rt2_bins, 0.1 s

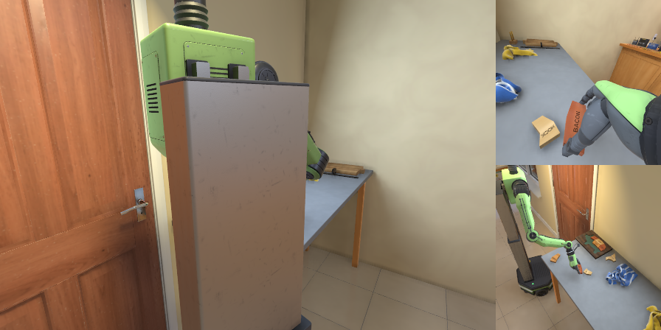R 374 -629 961, 39 -18 -90, -36 -93 3, 59, tips 15 -4 125, 15 95 126, 6 45 63, -10 43 56. Base. Camera -448 250 1420, 77 -59 -23, -61 -79 -2

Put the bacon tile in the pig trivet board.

0 128 128 128 128 128 128 139 128 128 128 128 128 128 128 128 128 128 128 128 127 128 133
